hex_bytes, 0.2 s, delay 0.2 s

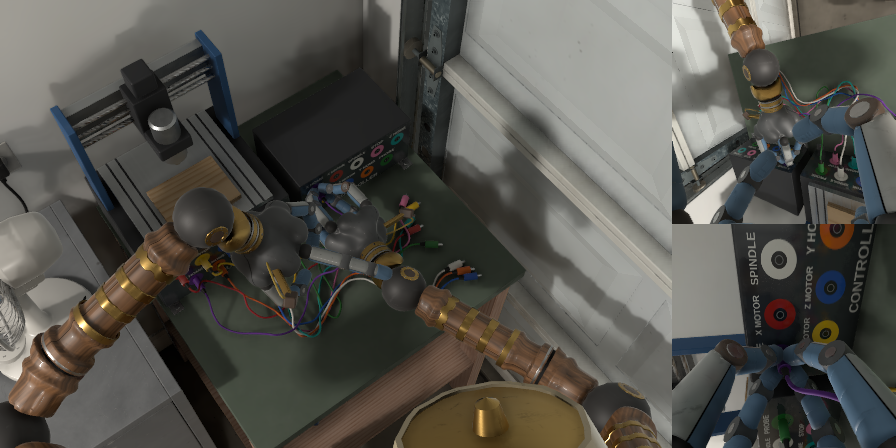R -72 1386 867, -55 17 82, -52 69 -49, 7, tips 0 -14 178, 13 -1 176, 0 13 176, -14 1 178. L -76 1179 613, 46 86 21, -25 35 -90, 31, tips 0 26 163, 146 0 158, 0 -25 163, -146 0 157. Base. Camera 2301, -3 87 50, 100 3 0

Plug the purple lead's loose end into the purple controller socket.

8077FA8007DC7D77F5FFF8008008008008008008008008008008008008037FE802800800800D6D800800800800800800800800800800800800804802800
